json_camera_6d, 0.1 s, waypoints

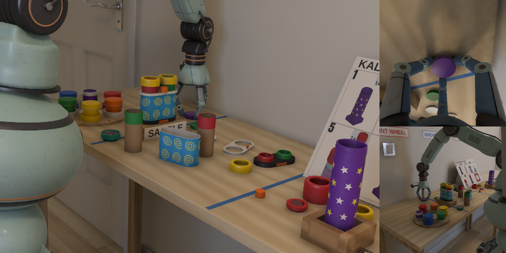R 8 -43 1576, -5 95 31, 99 9 -11, 49, tips 0 -30 147, 29 17 147, -29 17 147. Base. Camera 451, 6 -95 -30
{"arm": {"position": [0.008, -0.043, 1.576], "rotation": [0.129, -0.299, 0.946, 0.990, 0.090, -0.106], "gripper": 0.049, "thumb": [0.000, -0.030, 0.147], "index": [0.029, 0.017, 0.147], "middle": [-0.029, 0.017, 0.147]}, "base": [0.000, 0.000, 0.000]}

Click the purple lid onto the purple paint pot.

{"arm": {"position": [0.007, -0.042, 1.576], "rotation": [0.130, -0.295, 0.947, 0.990, 0.090, -0.108], "gripper": 0.031, "thumb": [0.000, -0.011, 0.139], "index": [0.005, 0.003, 0.135], "middle": [-0.006, 0.003, 0.136]}, "base": [0.000, 0.000, 0.000]}
